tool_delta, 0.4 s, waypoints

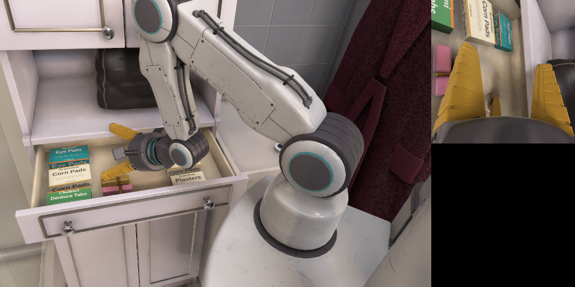R -182 552 638, -72 52 46, -32 -83 45, 101. Camera 1395, 7 61 79, 99 -11 0

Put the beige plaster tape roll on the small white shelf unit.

R528495489514503496501
